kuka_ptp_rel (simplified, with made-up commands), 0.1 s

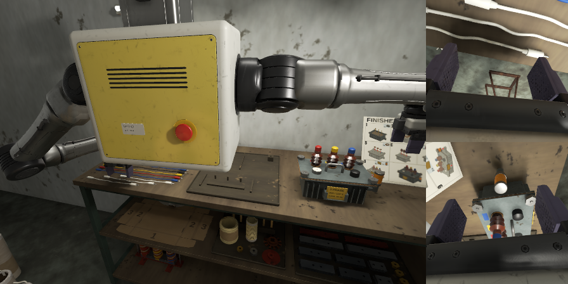R joints 64 85 -77 70 92 -78 -103, 400 -719 240, 0 0 -100, -100 3 0, 94. L joints -18 53 -3 114 49 -85 21, 311 440 60, 0 0 -100, 0 -100 0, 94. Torso joints 465. Base. Camera -451 -207 573, 90 22 -38, 22 -97 -4

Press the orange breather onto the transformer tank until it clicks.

END
